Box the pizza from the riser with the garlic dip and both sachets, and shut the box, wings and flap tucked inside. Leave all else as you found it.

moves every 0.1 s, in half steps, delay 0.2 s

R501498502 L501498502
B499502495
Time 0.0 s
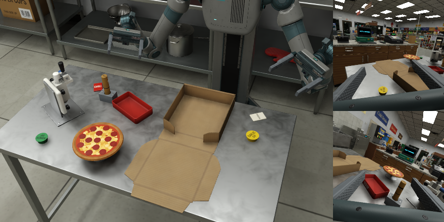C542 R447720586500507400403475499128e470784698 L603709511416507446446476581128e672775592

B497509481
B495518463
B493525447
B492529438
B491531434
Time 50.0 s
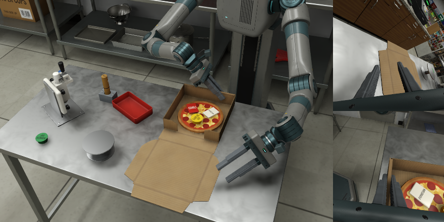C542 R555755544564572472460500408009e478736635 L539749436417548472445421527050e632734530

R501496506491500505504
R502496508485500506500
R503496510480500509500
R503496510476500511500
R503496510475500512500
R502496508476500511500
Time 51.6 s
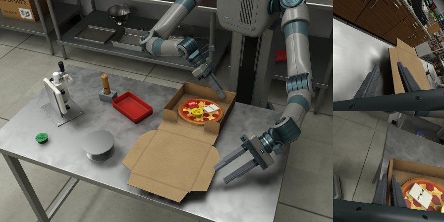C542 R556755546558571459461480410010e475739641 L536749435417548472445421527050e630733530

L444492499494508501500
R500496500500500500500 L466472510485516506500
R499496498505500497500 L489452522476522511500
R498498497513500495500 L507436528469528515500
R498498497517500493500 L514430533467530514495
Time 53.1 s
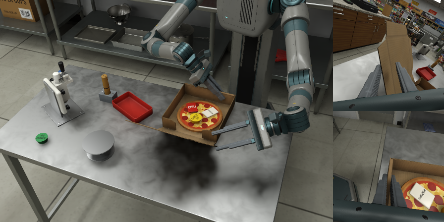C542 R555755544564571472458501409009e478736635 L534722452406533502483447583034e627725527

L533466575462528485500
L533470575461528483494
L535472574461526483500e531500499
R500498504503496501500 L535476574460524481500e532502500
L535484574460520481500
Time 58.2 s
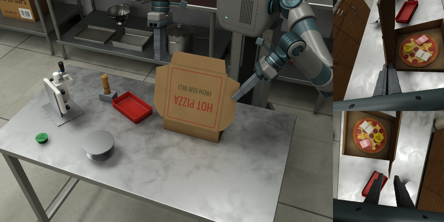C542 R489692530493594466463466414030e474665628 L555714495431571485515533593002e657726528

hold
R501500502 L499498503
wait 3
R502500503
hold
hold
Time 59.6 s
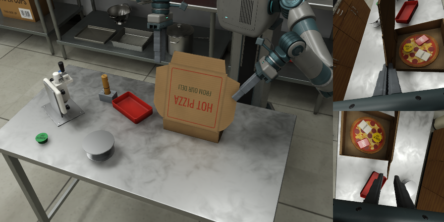C542 R489694529493594466463466414030e475666627 L555714495431571485515533593002e657726528

R493578474500500500495
R494564481
R497548486
R498528492
R499512498498500501500
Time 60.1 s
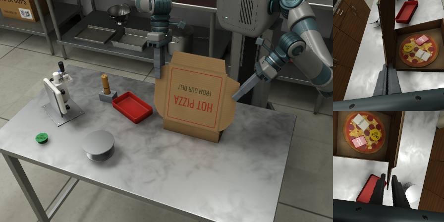C542 R487710523493594466463466414018e475675625 L555714495431571485515533593002e657726528

hold
hold
hold
R499498503500500500482
hold
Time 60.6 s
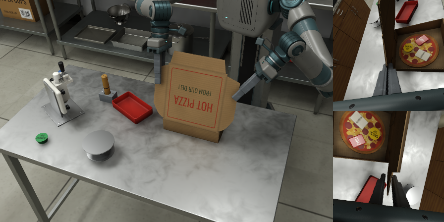C542 R487713522493594466463466414018e475677625 L555714495431571485515533593002e657726528

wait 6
R500496504
hold
hold
R500498504498508497500 L498498505501494502500
R501498506497516495500 L497498506500488504500
R502498508496522493500 L498500508501482506500
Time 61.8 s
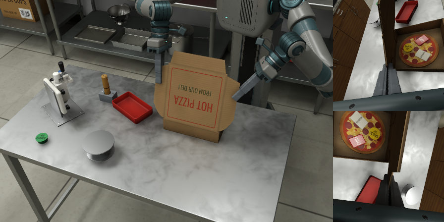C542 R487713522493594466463466414002e475677625 L555714495431571485515533593002e657726528

R503498510495526491500 L499500510502478508500
R504500511494532490500 L498500513504472511500
R507500512493538488500 L497500515505464513500
R508500514494542485500 L497502515506460515500
R510500513494546485500 L495500516506458515500
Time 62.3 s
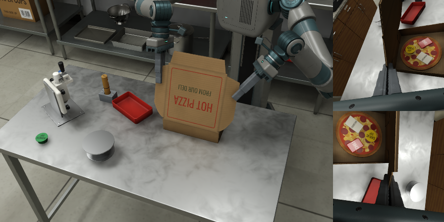C542 R487714523492593465451466419002e474678626 L555715496431569480505532595002e658728529

R511500512493546483500 L495500516506458515500
R511502512493548483500 L495500516506458515500
R512502509493546483500 L494500515506458515500
R512502509493546483500 L493500516506458515500
R512500509493546483500 L493500516506456515500
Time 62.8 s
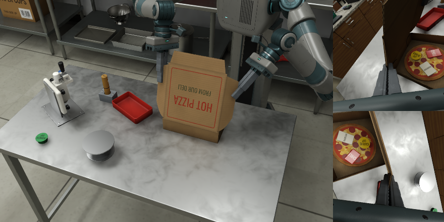C542 R489715525491593464425469442002e472680627 L555716499433563461472527592002e658734531

R514500508491546484500 L493500516506458515500
R514502508491546484500 L492502518506462515500e459518505
R515502510489546485500e503522496 L493502520507466517500e476508502
R516504512488546486500 L489504525506476519500e490514506
R519504513485546485500 L486506528506486522510
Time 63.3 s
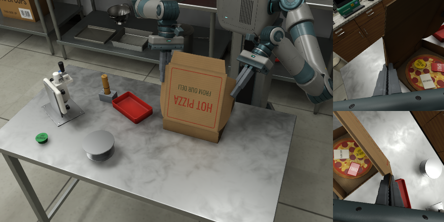C542 R491715526489592463409476467002e472682627 L554716501440559446446520582002e651738533

R519506513483546486500 L484506532509498525506
R519508510482546485500 L482506533510504526504
R521506509483544486500 L481506531510510522500
R523506508481544486500 L483506530507512517503
R523506508481542486500 L483506530503516510500
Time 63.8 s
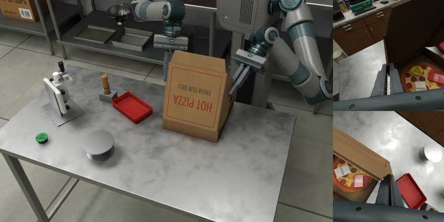C542 R494717528485590459401484501002e470687628 L552718505441553440433509574007e650742535

R522506506481542486500 L484506529499518507504
R521506504484536488500 L485506527498518505500
R518504504487530489500 L488504523497516504503
R515502503488524491500 L488502520497514504500
R515502503489520492500 L490502519497512504504
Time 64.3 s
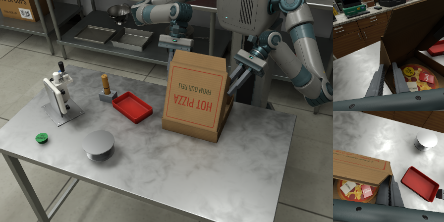C542 R498719530480586453407497535002e470692629 L550720510431549446439500579022e654747538

R513500502493514495500
L492500511498508501500
R507498501
hold
L495498507500504500500
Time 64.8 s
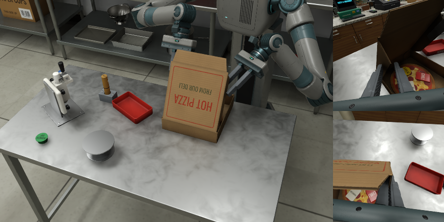C542 R499720530477584451413505549002e470695628 L549720512427547450443500582031e657749539

hold
hold
R507502505495498503500 L496502514500508500500
R510506510490498506500 L497506523498512501500
R513514515483498510500 L498514533499518503500
R513518520478498510500 L499518539497524504508
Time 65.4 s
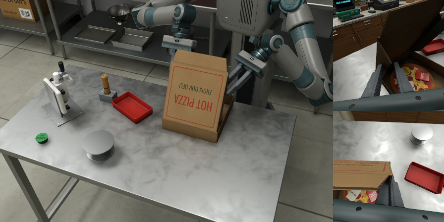C542 R499720530477584450413505549002e470695629 L549721512427547451444500583031e657749540

R514522522478498510500 L500522541497526504500
R514524522476498511500 L501522543497528504515
R513524520476498511500 L505524541498528505500
R513526518476498511500 L506524540498528505507
R511526519476498511500 L508526539498530505500
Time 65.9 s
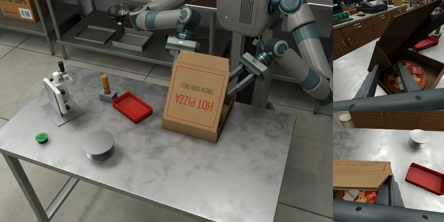C542 R501724534472575440413507548002e466702634 L549724518420545460455500589049e665751543

R510526517476498511500 L507526537497530504507
R509524516479498512500 L508524535497526504500
R510518513483498510500 L505520529497522504509
R509512509
hold
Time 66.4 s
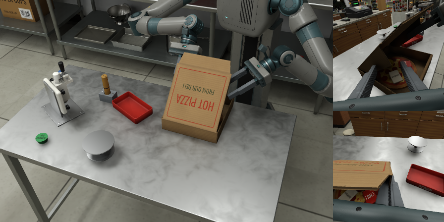C542 R502729537468562428412508547002e463711640 L551730524413542474472500596065e678752549

L498500508
hold
L497498506500504500500
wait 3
L505500504500510500504
L514502501500516500515
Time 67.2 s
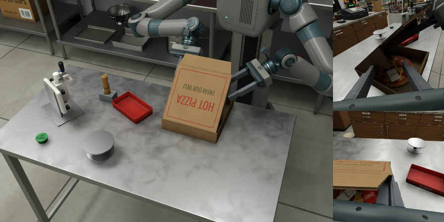C542 R503731538466558426412508547002e463714641 L552732526411541479477500597075e681752551

L533506493500526500500
L548506487500534500507
L564502480500538500500
L570498474504538500500
L550498458516528496500
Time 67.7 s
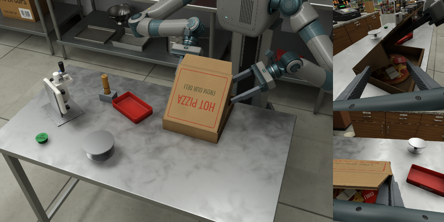C542 R503731538466558426412507546002e463713640 L556733525409541490489500599097e689747551

L522500444528518489506
L494502432537510484500
L480504428539504480500
L476504429541502479500
L474504430541500479506
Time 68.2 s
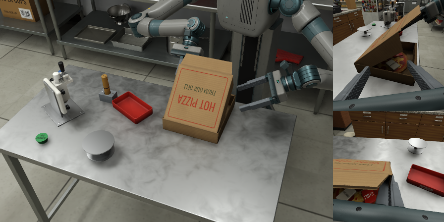C542 R504731538466558426411507546002e463713640 L565734516411544512507487599103e691739547

L470506430541498479500
L464508431541498479500
L453512437541498479500
L446514441541500479506
L441516444541500479500
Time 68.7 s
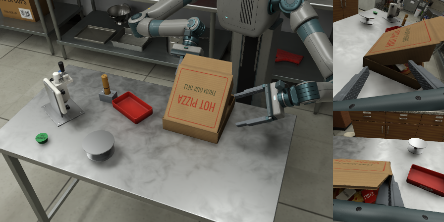C542 R504731538466558426411507546002e463713640 L560735502418550526505460592109e672734535

L437516448538500478500
L427512468531500482500
L415508492522498486500
L408504520
L407502538503498496500
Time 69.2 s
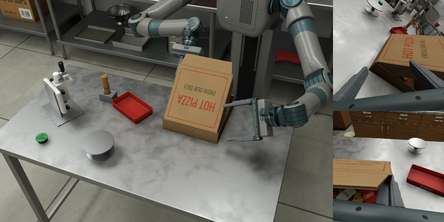C542 R504731538466558426411507546002e463713640 L547739488426551544498433574115e644726527

L409500546498498501500
L413500549497500502500
L427498541
L441496533497500502500
L466496521
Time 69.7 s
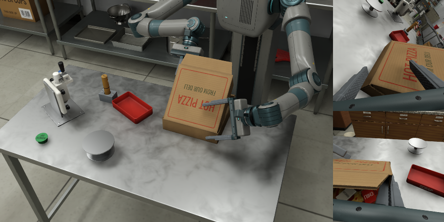C542 R504731538466558426411507546002e463713640 L530740493427551546495429571115e631726527

hold
hold
hold
L499498503
hold
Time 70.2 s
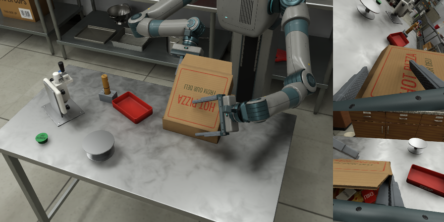C542 R504731538466558426411507546002e463713640 L521740498427551545495430572115e627727528

R499498503497500499522 L500498504
L502498508
R500494509498498501500 L503498510498500501500
R501484522501494506500 L503498510
R503470542503492510500 L502498508
R505458562504492511500 L500498509498500501500
R508448576503490510500
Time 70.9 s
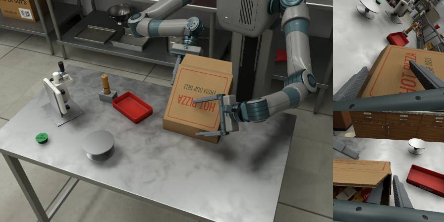C542 R504731539466557425411506545024e463713641 L521740499427551545496431572115e628727528

R511444585500488504500 L500498504
R510448584499480498490
R512456574494470494500
R509464566493462492494
R512472558492458491500
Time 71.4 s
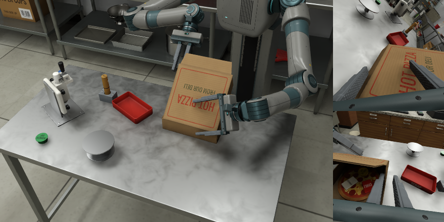C542 R505721553470557423407501537014e457707648 L521740499426551544496431573115e629728528

R518474552491456489493e454506615 L500498504497500499500
R528476542490456490500e463506606 L501500506494500501500e497510504
R546476529490456490500 L502500508490500503500
R568480510490456490500 L504504511487500505500
R589484491490454490500 L506502510485500506500
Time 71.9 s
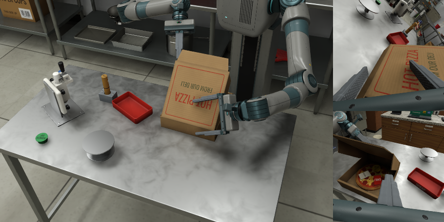C542 R508715564497553416401508509000e447708669 L521740499426552544496432573115e629728528

R607488474490454490500 L506504510483500507500
R617492464490454490500e520524454 L505504509485500506500
R623490461490454490500e525522442 L505504509485502506500
R621492462491456489500e528518439 L504504507489502504500
R616492465491458489500e529518438
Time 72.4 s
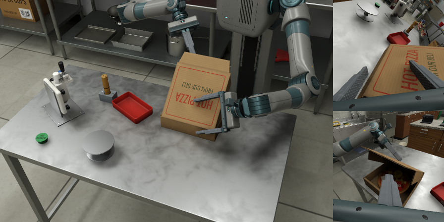C542 R523712563524547415403514480000e447711670 L522741501424552539498438578115e634732529

R601492471492464491500e528514443
R580494478492472493500e525510454
R552494487494482494500
R528496496496490497500
hold
